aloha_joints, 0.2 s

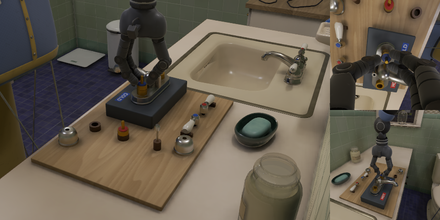R joints 125 17 -113 122 -61 22 3, 580 36 120, -1 0 -100, -98 -20 0, 15, tips 0 -20 177, 15 18 178, -15 17 178. Torso joints 539. Camera 1051 -683 543, -42 74 -52, 86 51 3
[2.184, 0.289, -1.980, 2.135, -1.071, 0.382, 0.044, 0.10, 0.000, -0.020, 0.177, 0.015, 0.018, 0.178, -0.015, 0.017, 0.178, 0.539]

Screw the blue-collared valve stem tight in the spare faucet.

[2.206, 0.278, -2.005, 2.138, -1.040, 0.387, -0.358, 0.10, 0.000, -0.020, 0.177, 0.015, 0.017, 0.178, -0.015, 0.017, 0.178, 0.539]
